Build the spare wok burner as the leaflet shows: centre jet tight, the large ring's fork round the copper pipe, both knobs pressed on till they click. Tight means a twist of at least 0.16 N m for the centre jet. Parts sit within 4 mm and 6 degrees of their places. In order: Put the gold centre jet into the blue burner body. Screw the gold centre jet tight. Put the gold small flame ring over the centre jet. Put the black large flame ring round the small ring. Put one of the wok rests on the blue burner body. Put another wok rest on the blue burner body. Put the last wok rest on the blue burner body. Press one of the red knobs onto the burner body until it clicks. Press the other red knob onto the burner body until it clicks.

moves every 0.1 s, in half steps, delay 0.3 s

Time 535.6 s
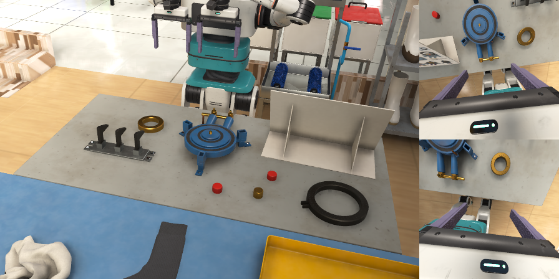C534 R464663661500600500403500526128e407575705 L511651622500600500403500526128e583606616

hold
B500500498
B500500494
B500500488
B501500482
B501500476
B501500471
B501500465
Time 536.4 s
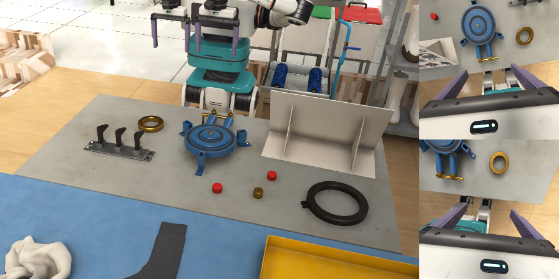C534 R463663662500600500404500528128e407575707 L509651623500600500404500528128e581606615

R499500501 L499500501 B501500460
B501500454
B501500449
B501500445
B502500441
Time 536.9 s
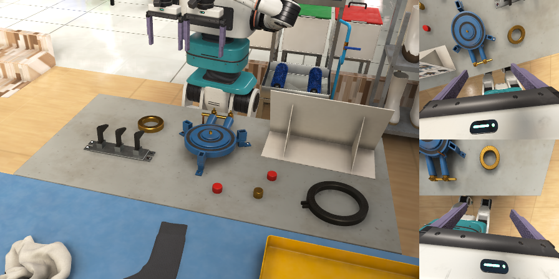C534 R455663670500600500409500542128e407575724 L495651624500600500409500542128e564606605

B502500437
B502500433
B502500430
L499500501 B502500426
B502499424
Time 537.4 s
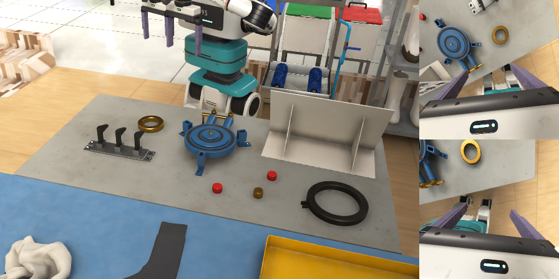C534 R447663684500600500420500560128e410575743 L476651630500600500420500560128e543606598

B502499422
B502500420
R501500501 B502500418
B502500417
B502500417
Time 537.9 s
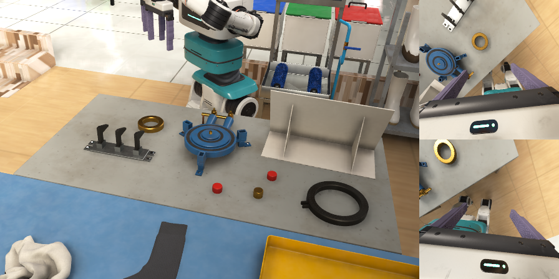C534 R440663707500600500444500583128e426575778 L450652648500600500444500583128e500606596

B502500417
B503500417
B503500418
B502500419
B502500420
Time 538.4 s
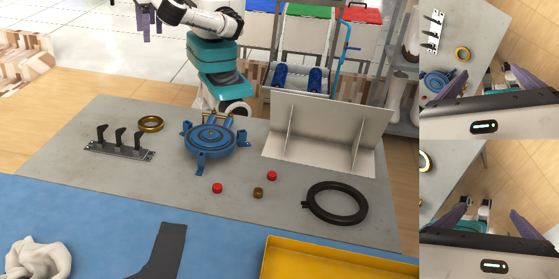C534 R441663729500600500470500595128e445575799 L433651669500600500470500595128e470606603

B502500422
B502500425
B502499428
B502499431
B502500434
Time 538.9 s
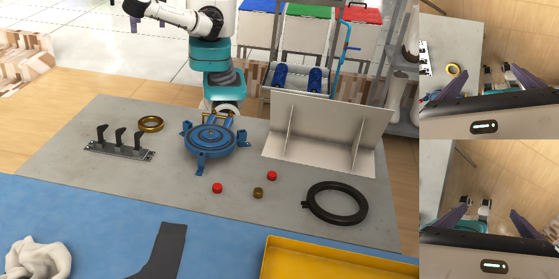C534 R448663750500600500501500600128e473575816 L422651696500600500500500600128e437606623

B501500438
B501500442
B502500446
B502500451
L499500499 B501500457
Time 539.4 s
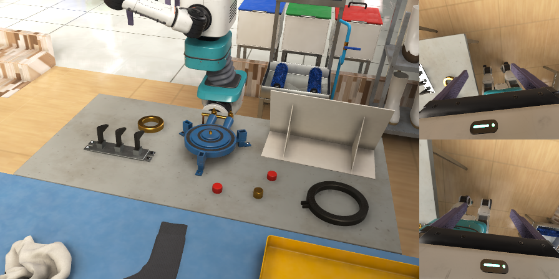C534 R459663766500600500526500597128e501575823 L420652720500600500526500597128e415606646

R499500499 B501500462
B501500467
B501500472
L499500499 B500500478
B500500484
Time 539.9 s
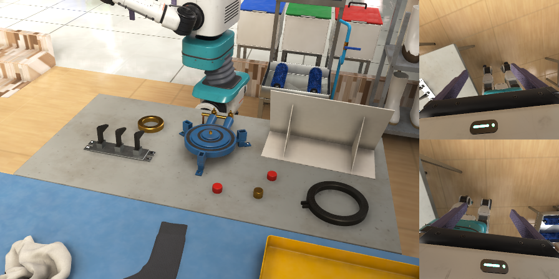C534 R468663775500600500542500591128e520575824 L422651736500600500542500591128e404606665

B500500490
hold
B494500506
B482500520
R501498496 B469499535
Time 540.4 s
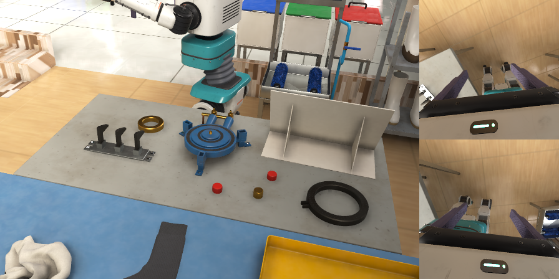C534 R472663778500600500548500588128e529575823 L424651742500600500548500588128e400606674

L506498494 B457498548
B448497557
L501498499 B443497564
L501498499 B440497567
R500500500 B440496567
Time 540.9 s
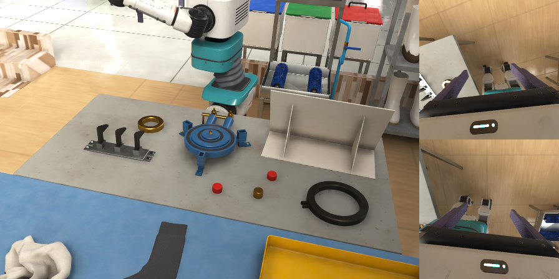C534 R478663766501600500537500593128e529575818 L435652724500600500537500593128e416606657

B444496563
B451497556
B460498545
B472499532
B485500518
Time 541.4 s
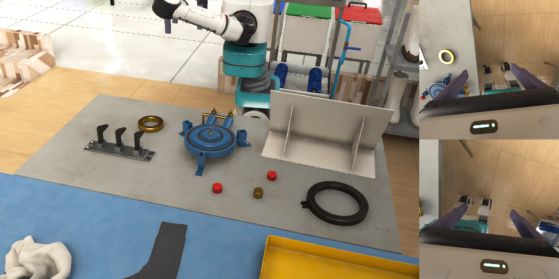C534 R497663743500600500513500599128e532575807 L465651692500600500513500599128e463606623

R497502503
L494502503
hold
hold
hold
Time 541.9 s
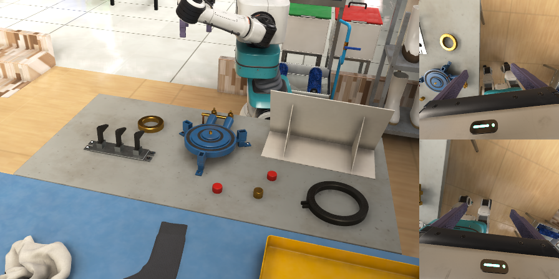C534 R503663737500600500505500600128e534575803 L476651684500600500504500600128e485606612

hold
hold
L520518452500480500460e528490446
L539538404500462500460e550500395
L547544387500456500460e560518382
L549544388500456500500
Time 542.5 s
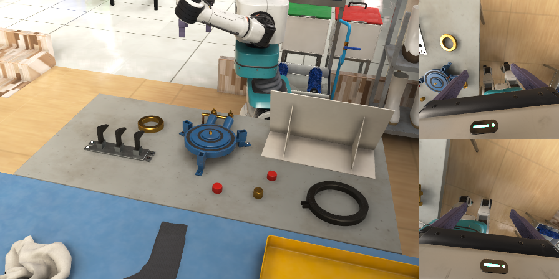C534 R503663738500600500505500600128e534575803 L476652683500600500503500600128e487605608

L547542389499456499460
L546542388500454497464
L546544388500454497500
L547544387499456499500
L546544388499456499500
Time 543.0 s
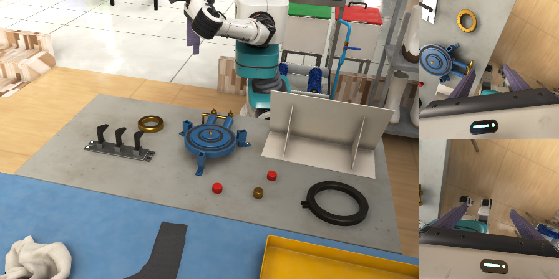C534 R503663738500600500505500600128e534575803 L488663655499600500465499594075e502611583

L546544388499456499500
L547544387497456497500
L547544387496454499500
L546544388497454500500
L546544388499456499500
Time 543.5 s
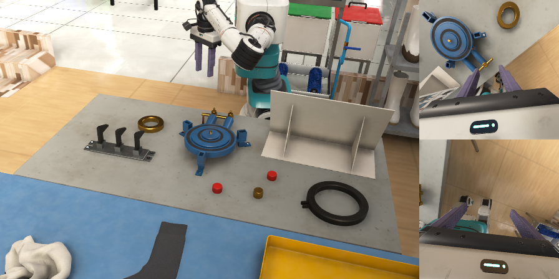C534 R503663738500600500505500600128e534575803 L500675625499600502429498571058e538628561

L547544387499456499500e643498540
L547544387497456500500e629462549
L547540384496456499500e604466549
Re500498500 L546540382496454499500e574486542
L546544382497454500500e555496538
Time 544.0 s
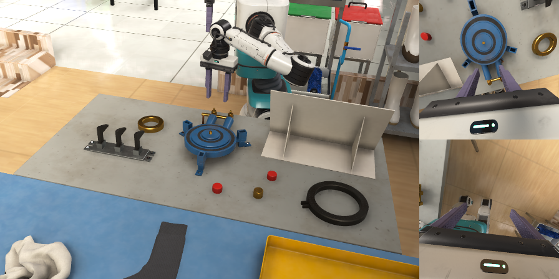C534 R503663737500600500505500600128e534575803 L513688594500600502406499535058e580639565

L547544384497456500500e537502528
L547542387497456500500e526504520
L547544387497454500500e513504513
L547544384497454500500e503506503
L547544384497456500500e491512494
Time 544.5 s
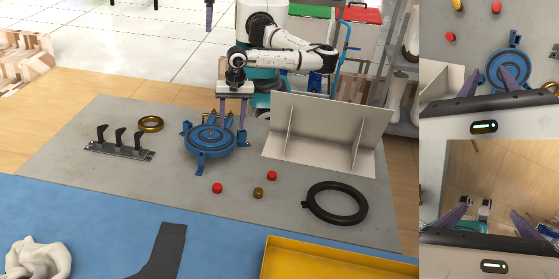C534 R503663738500600500505500600128e534576803 L527701560500600501401500489058e601635577

L546544385499456499500
L546544385496456499500
L547544387496456499500
L543540394497458500500
L527524433497474500500
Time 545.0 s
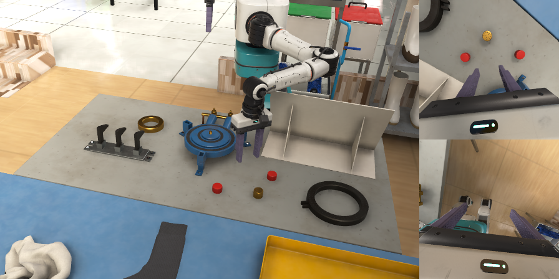C534 R503663738500600500505500600128e534575803 L539712533500600502412501452058e600637576

L510508476
L501500493496498499500
hold
hold
hold
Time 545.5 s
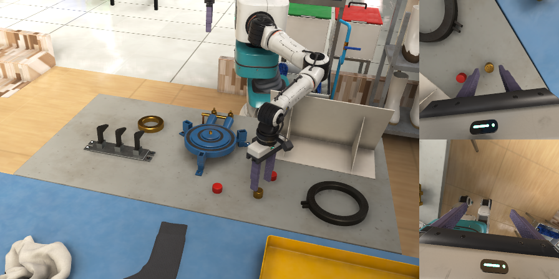C534 R503663737500600500505500600128e534575803 L548720512500600501429500429058e592640571

hold
L497526506
L493552510e496522499
L494556506e493526499
L499544501
